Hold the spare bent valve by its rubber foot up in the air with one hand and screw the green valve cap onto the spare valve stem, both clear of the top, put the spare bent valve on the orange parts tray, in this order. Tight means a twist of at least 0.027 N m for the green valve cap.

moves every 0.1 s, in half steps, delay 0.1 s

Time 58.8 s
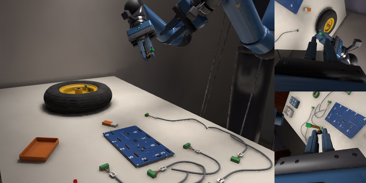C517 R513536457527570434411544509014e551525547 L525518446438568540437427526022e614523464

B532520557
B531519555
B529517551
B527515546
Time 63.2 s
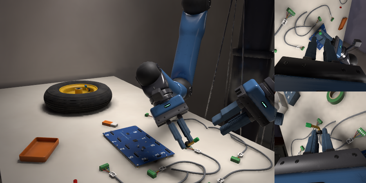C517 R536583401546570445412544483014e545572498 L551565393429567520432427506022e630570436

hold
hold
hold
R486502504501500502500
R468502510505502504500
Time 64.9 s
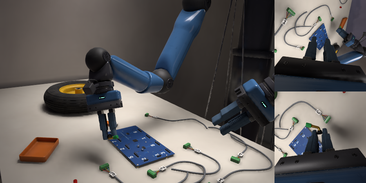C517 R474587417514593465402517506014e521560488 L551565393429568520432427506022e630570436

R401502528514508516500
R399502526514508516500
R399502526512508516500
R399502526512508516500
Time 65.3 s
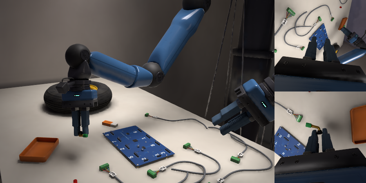C517 R455588422503596474401507512014e511552486 L551565393429568520432427506022e630570436

R399504528512508516500
R403506527512508516500
R421516522512506516500
R440528514510506515500
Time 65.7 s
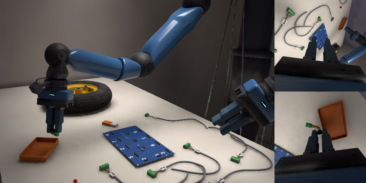C517 R432590429490598484402493518014e502542484 L551565393429568520432427506022e630570436

R466530509507504512500
R487526503504502507500
R498516499
hold
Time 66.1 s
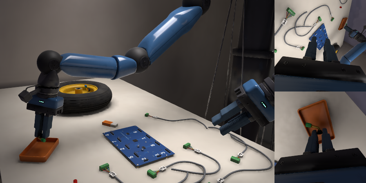C517 R427596430484598488403487519014e501541483 L551565393429568520432427506022e630570436

hold
hold
hold
R499510498500502500500
R497522497
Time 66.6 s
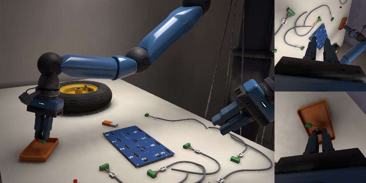C517 R427597430484598488403487520014e501541483 L551565393429568520432427506022e630570436

R497530497
R498532499
R500524500
R500512500
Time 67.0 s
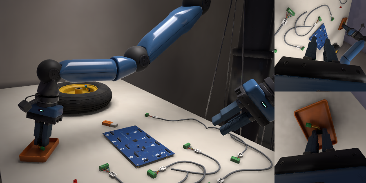C517 R426602429484598488403487520014e501540482 L551565393429568520432427506022e630570436

R500504500
hold
hold
R500500500500500500511
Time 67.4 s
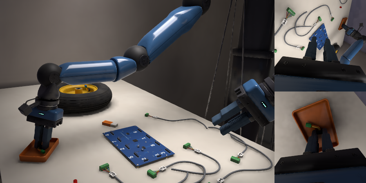C517 R426604429484598488403487520014e501539482 L551565393429568520432427506022e630570436

hold
hold
hold
hold
hold
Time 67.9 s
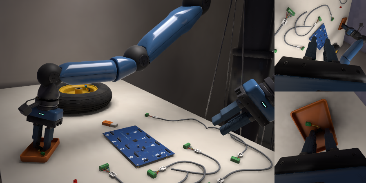C517 R426604429484598488403487520025e500539482 L551565393429568520432427506022e630570436

R502498501
R502490501
R500478500
R500456500
R500438500
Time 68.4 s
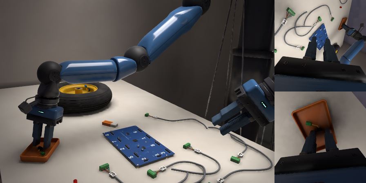C517 R426598429484598488403487520025e501540482 L551565393429568520432427506022e630570436

R500426500
R500424500
R500440500
R499462502
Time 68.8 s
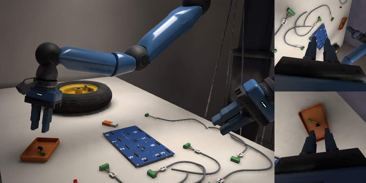C517 R426584429484598488403486520025e500538482 L551565393429568520432427506022e630570436

R499482502
R500494500
hold
hold
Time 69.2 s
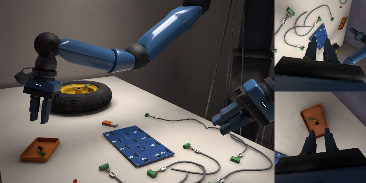C517 R426581429484598488403487520025e500538482 L551565393429568520432427506022e630570436

hold
hold
hold
hold
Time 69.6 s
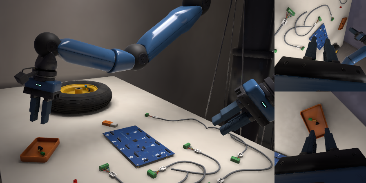C517 R426581429484598488403487520025e500538482 L551565393429568520432427506022e630570436

hold
hold
hold
hold
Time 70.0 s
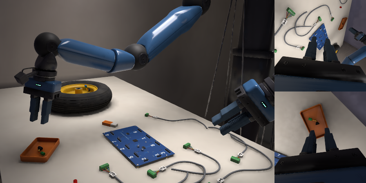C517 R426581429484598488403487520025e500538482 L551565393429568520432427506022e630570436

done
